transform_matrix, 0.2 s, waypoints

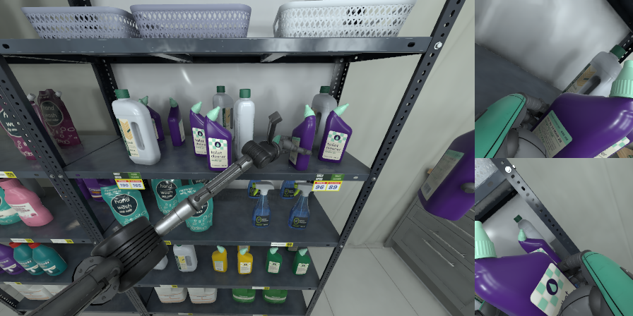R 333 -391 146, 55 80 -25, 82 -57 0, 80, tips 14 -2 126, 20 93 126, 3 93 126, -13 94 122, -27 92 108. L 609 -214 76, 17 -95 -26, -98 -18 0, 79, tips 15 -1 125, 20 -96 126, 3 -95 126, -13 -95 121, -27 -93 108. Base. Camera 95 0 299, 89 1 -46, 1 -100 0
right matrix: 0.139 0.821 0.553 0.333 0.205 -0.570 0.795 -0.391 0.969 0.002 -0.248 0.146; gripper: 0.080; thumb: 0.014 -0.002 0.126; index: 0.020 0.093 0.126; middle: 0.003 0.093 0.126; ring: -0.013 0.094 0.122; little: -0.027 0.092 0.108
left matrix: 0.049 -0.984 0.173 0.609 -0.259 -0.179 -0.949 -0.214 0.965 0.001 -0.264 0.076; gripper: 0.079; thumb: 0.015 -0.001 0.125; index: 0.020 -0.096 0.126; middle: 0.003 -0.095 0.126; ring: -0.013 -0.095 0.121; little: -0.027 -0.093 0.108
base: 0.000 0.000 0.000

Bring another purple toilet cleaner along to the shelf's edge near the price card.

right matrix: 0.138 0.821 0.553 0.332 0.205 -0.570 0.795 -0.391 0.969 0.003 -0.247 0.148; gripper: 0.065; thumb: 0.017 0.021 0.128; index: 0.020 0.080 0.127; middle: 0.004 0.083 0.126; ring: -0.013 0.090 0.122
left matrix: 0.048 -0.983 0.174 0.607 -0.259 -0.181 -0.949 -0.213 0.965 0.001 -0.264 0.074; gripper: 0.064; thumb: 0.016 -0.026 0.125; index: 0.020 -0.087 0.127; middle: 0.004 -0.088 0.126; ring: -0.012 -0.088 0.122; little: -0.027 -0.095 0.107
